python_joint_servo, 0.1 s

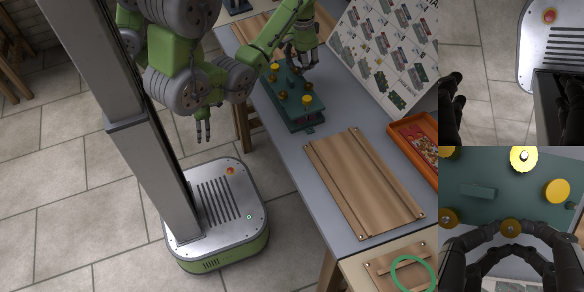R joints -29 -21 66 67 122 146 50, 412 -13 879, 0 0 -100, -19 98 0, 20, tips 18 -18 146, 18 18 146, -18 6 142, -18 -4 142. L joints -17 -27 -11 86 18 -75 129, 66 215 525, -24 12 -96, -2 -99 -12, 126, tips 18 74 147, 18 -74 147, -18 -74 147, -18 74 147. Torso joints 717. Base. Camera 21 -769 1601, 7 62 -78, 94 -30 -15
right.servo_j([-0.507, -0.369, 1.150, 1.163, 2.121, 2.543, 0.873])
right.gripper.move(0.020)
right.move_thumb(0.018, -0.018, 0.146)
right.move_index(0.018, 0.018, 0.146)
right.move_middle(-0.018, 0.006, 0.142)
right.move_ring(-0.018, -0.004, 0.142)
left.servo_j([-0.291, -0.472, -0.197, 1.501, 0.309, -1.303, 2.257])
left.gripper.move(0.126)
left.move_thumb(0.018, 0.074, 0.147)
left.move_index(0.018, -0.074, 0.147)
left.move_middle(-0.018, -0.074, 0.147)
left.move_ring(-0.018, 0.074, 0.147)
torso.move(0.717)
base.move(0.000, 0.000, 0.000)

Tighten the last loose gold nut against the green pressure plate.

right.servo_j([-0.491, -0.347, 1.075, 1.250, 2.073, 2.601, 1.201])
right.gripper.move(0.005)
right.move_thumb(0.018, -0.003, 0.140)
right.move_index(0.018, -0.004, 0.137)
right.move_middle(-0.018, -0.005, 0.137)
right.move_ring(-0.018, 0.006, 0.137)
left.servo_j([-0.292, -0.472, -0.197, 1.501, 0.310, -1.303, 2.259])
